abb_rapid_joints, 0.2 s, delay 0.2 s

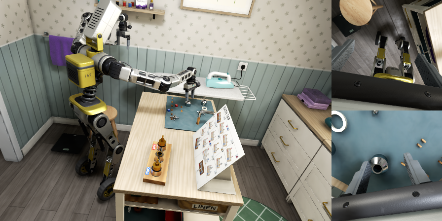R joints 71 46 -60 54 -118 96 94, 546 -456 97, -1 -15 -99, -100 2 0, 60. L joints 133 37 -102 101 126 -98 63, 378 143 358, 0 0 -100, 0 -100 0, 110. Torso joints 444. Base. Camera -678 -1207 852, 66 52 -53, 67 -73 11
T_ROB_R: MoveAbsJ [70.8,46.3,-59.9,54.4,-118.5,95.8,93.8], vmax, fine, tool0;
T_ROB_R: g_MoveTo 59.5;
T_ROB_L: MoveAbsJ [132.7,37.5,-101.7,101.4,125.7,-98.3,63.0], vmax, fine, tool0;
T_ROB_L: g_MoveTo 110.0;
Set_torso [444.2];
Set_base [0.0,0.0,0.0];

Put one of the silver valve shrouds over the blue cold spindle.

T_ROB_R: MoveAbsJ [72.1,39.8,-61.8,46.3,-120.2,91.6,86.2], vmax, fine, tool0;
